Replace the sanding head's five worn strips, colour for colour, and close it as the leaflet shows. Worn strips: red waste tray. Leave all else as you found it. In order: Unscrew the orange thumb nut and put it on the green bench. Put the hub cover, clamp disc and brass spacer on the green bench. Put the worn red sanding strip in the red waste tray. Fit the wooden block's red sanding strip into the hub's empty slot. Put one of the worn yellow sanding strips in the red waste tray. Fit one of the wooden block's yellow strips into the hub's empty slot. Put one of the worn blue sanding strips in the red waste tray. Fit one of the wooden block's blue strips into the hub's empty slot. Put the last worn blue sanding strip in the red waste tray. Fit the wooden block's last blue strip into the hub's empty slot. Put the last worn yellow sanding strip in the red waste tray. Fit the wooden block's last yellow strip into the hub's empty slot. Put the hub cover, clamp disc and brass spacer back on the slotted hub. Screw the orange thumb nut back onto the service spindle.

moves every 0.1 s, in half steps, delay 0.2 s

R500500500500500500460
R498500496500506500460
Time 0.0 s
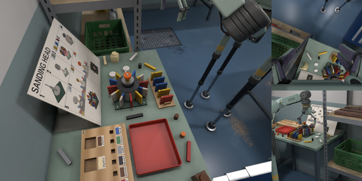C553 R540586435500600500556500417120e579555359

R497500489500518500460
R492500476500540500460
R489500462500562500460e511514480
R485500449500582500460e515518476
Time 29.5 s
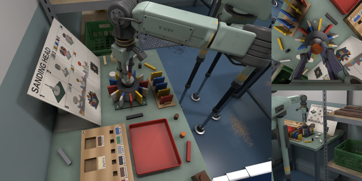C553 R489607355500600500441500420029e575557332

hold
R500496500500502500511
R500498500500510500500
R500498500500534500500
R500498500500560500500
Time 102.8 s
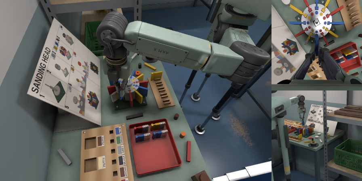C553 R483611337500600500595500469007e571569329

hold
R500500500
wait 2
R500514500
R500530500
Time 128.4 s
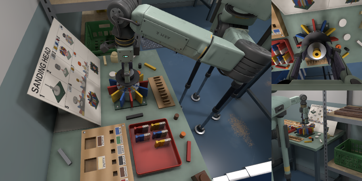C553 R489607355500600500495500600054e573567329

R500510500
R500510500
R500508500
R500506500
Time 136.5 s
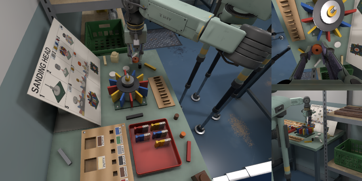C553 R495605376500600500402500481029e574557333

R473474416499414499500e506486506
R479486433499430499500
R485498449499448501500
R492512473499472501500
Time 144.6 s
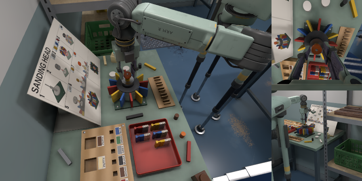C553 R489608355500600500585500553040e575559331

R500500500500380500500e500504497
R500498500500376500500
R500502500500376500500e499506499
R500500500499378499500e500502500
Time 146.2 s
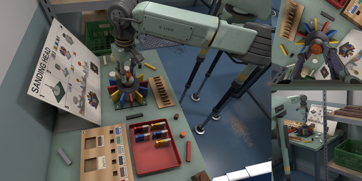C553 R489607355500600500432500426040e576555333

hold
hold
R500500500500504500480
R500500500500510500500
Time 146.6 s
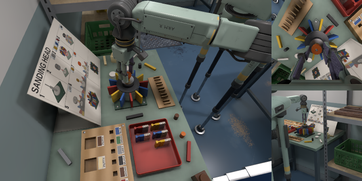C553 R489608355500600500441500419040e576554333

R500500500500534500500
R500500500500562500500
R500500500500590500500
R500500500500610500500
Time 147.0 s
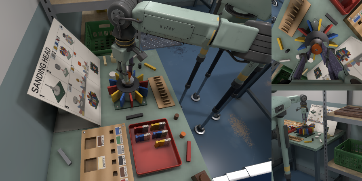C553 R489608355500600500429500430030e576556332

R500500500500620500500
R500500500500622500500
R500500500501620501500e491536489
R500500500501620501500
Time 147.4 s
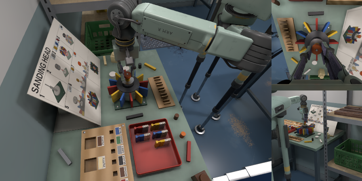C553 R489608355500600500400500502029e574562330

R500500500500624500500
R500500500500622500500
R500500500501620501500e501502499
R500500500500622500500
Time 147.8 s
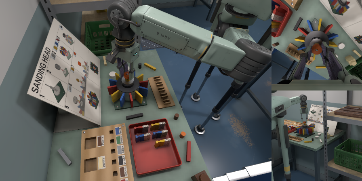C553 R489608355500600500437500578029e572568328

R500500500500622500500e499498501
R500500500500622500500e501494501
R500500500500624500500
R500500500500622500500e500500500
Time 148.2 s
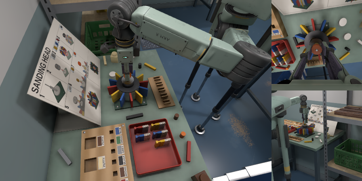C553 R489608355500600500520500598029e572568329

R500500500500620500500e504492501
R500500500500622500500
R500500500501622501500e504500498
R500500500501622501500e503498500
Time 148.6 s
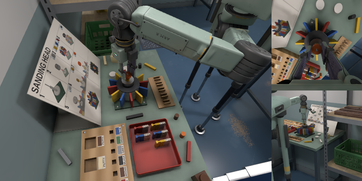C553 R489608355500600500588500547029e572568328

R500500500500620500500
R500500500500624500500e500498500
R500500500500622500500
R500500500500622500500e499506499
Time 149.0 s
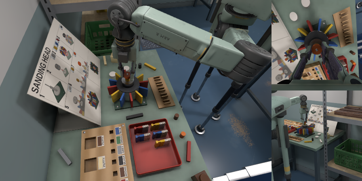C553 R489608355500600500592500462029e572568329

R500500500501622501500e504494501
R500500500501618501500
R500500500500596500500
R500500500500574500500
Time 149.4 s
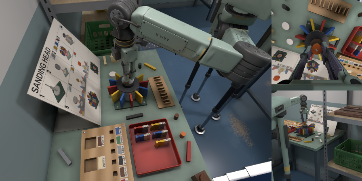C553 R489608355500600500530500405029e573568329

R500500500500540500500
hold
hold
hold
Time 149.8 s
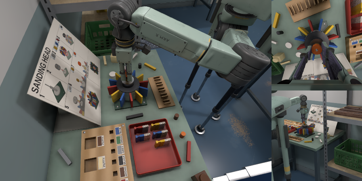C553 R489608355500600500487500401029e572570328

R500500500500498500511
R500500500500492500500
R500500500500468500500
R500500500500438500500
R500500500500410500500e510474504
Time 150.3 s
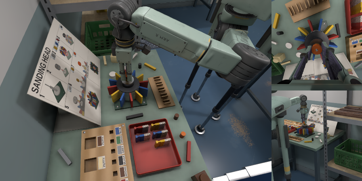C553 R489608355500600500492500400029e572569328

R500500500500390500500
R500498500500380500500
R500500500500378500500
R500500500500378500500
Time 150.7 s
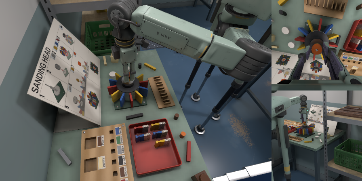C553 R489608356500600500556500417040e574564329

R500500500500380500500
R500498500500378500500e504488504
R500500500501376501500
R500500500500376500500e501504499
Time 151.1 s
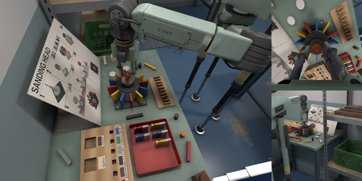C553 R489608355500600500599500490040e575559331

R500498500500380500500e499502499
R500500500500380500500e499502499
R500500500500380500500e500500500
R500500500500376500500
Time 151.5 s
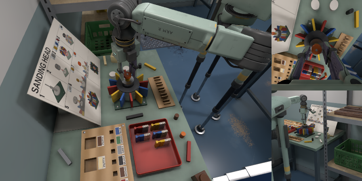C553 R489608356500600500571500571040e575559331

R500500500500378500500e500502500
R501500499500378500500e499504499
R500502500500378500500e497512494
R500500500500378500500
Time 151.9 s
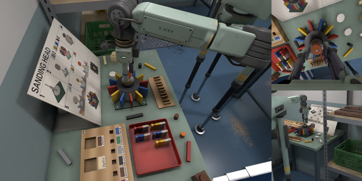C553 R489608356500600500490500599040e575559331

R500500500500378500500e499504499
R500500500500380500500e500502500
R500500500501376499500e499506499
R500498500501376499500e499498501
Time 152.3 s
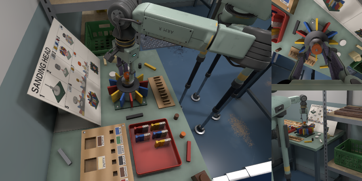C553 R489608355500600500418500557040e575559331

R500500500500378500500e499496501
R500500500500376500500e499502499
R500500500500380500500
R500500500500402500500
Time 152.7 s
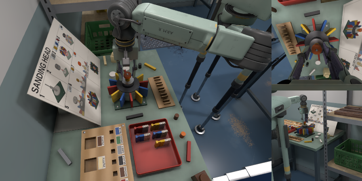C553 R489608355500600500404500472040e575559331

R500500500500430500500
R500500500500462500500
hold
hold
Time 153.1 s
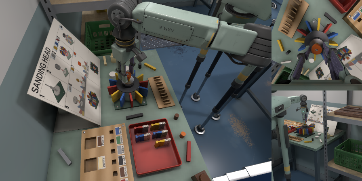C553 R489608356500600500439500421040e576555332

hold
R500500500500502500480
R500500500500510500500
R500500500500534500500e496518493
R500502500500560500500
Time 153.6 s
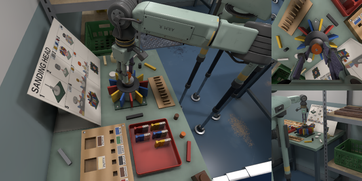C553 R489608355500600500440500420040e576555332

R500502500500590500500
R500500500500610500500
R500498500500620500500
R499498499500624500500
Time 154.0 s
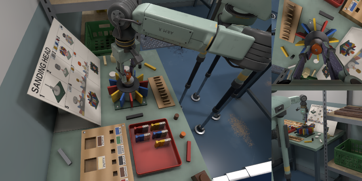C553 R489608356500600500409500458030e575561330

R499498499500622500500
R499498499500624500500
R497498500500620500500
R497498500501622501500e499506499
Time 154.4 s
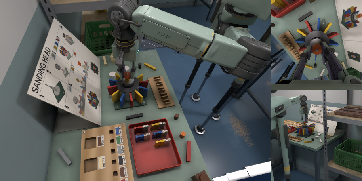C553 R489608355500600500410500543029e573567329

R497498500501624501500
R499500501501622501500e497504500
R499498501501620501500e504494501
R499500501501622501500
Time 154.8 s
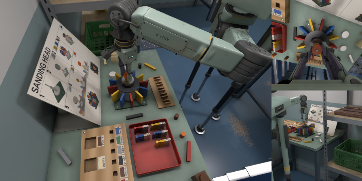C553 R489608355501600500477500597029e572568328

R499500501501622501500e501502499
R499500501501622501500e503494500
R499500501501624501500
R501500501501624501500e501502499
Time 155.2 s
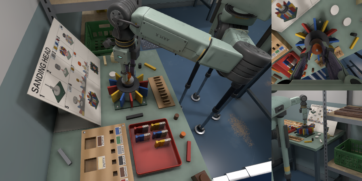C553 R489608355500600500560500580029e572567329

R501498501501620501500e503496500
R501498501500624500500
R501498501500624500500e503498500
R501498501500624500500e501494501
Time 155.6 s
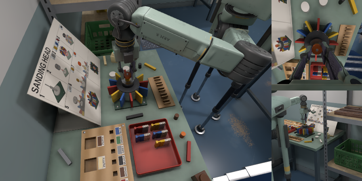C553 R489608355500600500600500505029e572568328

R501498501500622500500
R500498500500624500500e503498500
R501498499500624500500e501494501
R501498499500618500500
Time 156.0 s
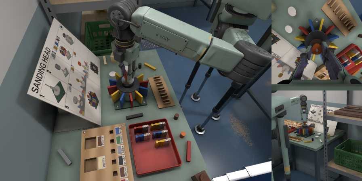C553 R489608356500600500568500426029e572568328

R501498499500598500500
R501498499500570500500
R501498499500540500500
hold
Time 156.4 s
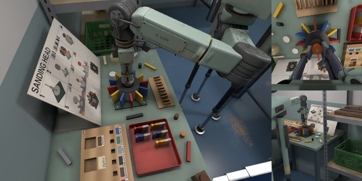C553 R489608356500600500497500400029e572570328

hold
hold
R500498497500496500511
R500498497500490500500
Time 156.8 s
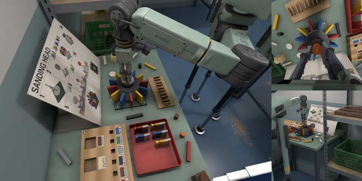C553 R489608356500600500485500401029e572571328

R500498497500466500500
R500500500500438500500
R500500503500408500500
R500500503500388500500
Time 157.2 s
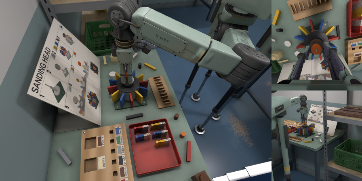C553 R489608355500600500508500400040e572569328

R500500500500380500500
R500500500500378500500
R500500497500376500500e512466508
R500500500501378501500
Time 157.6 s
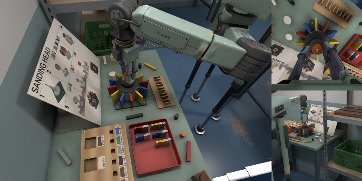C553 R489608356500600500580500439040e573564329

R500500500500378500500
R500500500500376500500e503492503
R500500500500378500500
R500500500500378500500e500506497
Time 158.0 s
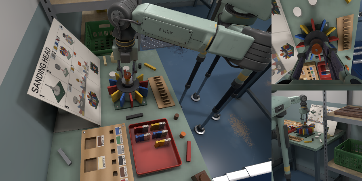C553 R489608355500600500597500523040e575559331

R500498500500380500500
R500500500500376500500e499506499
R500500500500376500500e500502500
R500502500500378500500e500500500
